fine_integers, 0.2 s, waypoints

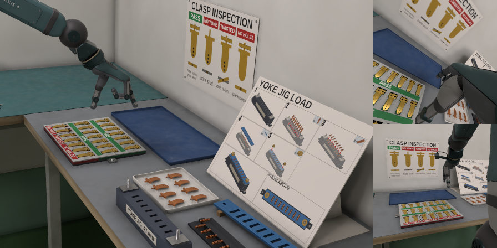R 154 -481 152, 0 0 -100, 16 -99 0, 72, tips 15 -12 123, 16 105 124, 6 44 74. Base. Camera -1359 -509 672, 93 -11 -35, -10 -99 6
15443,-48094,15193,31292,2459,75,7154,1524,-1209,12287,1554,10540,12384,622,4350,7391,0,0,0

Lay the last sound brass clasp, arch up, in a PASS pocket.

14989,-48165,15293,31351,2406,14,7138,1472,-1144,12332,1490,10505,12383,624,4352,7404,-4,-1,0
